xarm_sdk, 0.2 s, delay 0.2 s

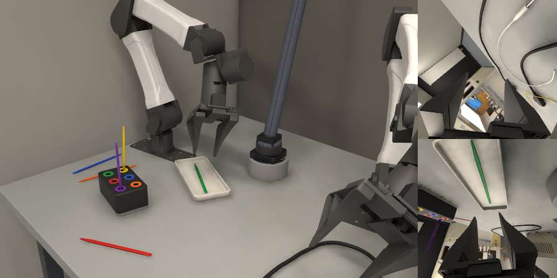R 130 -96 82, 49 28 -83, -72 67 -20, 45. L 359 303 115, 80 -24 -54, -15 81 -57, 75. Camera 816 430 482, -74 -55 -39, -60 80 0
right.set_servo_cartesian([129.7, -96.2, 81.8, -166.2, 31.7, -125.6])
right.set_gripper_position(514)
left.set_servo_cartesian([358.8, 302.9, 114.7, -133.5, 37.7, -136.7])
left.set_gripper_position(850)

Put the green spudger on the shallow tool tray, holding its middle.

right.set_servo_cartesian([137.8, -87.7, 103.0, -164.0, 29.0, -124.4])
left.set_servo_cartesian([358.8, 302.8, 114.7, -133.5, 37.7, -136.7])
